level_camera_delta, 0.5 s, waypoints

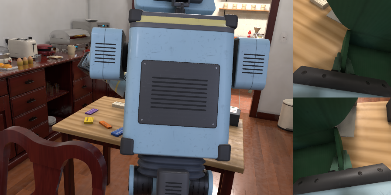R 242 552 1326, 2 78 62, 100 -1 -3, 9. L 17 552 1333, 1 78 62, 100 1 -3, 9. Base. Camera 619, 2 32 95, 100 -5 0

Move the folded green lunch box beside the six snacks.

R498501502500500499491 L498501502499500500491 B511547464
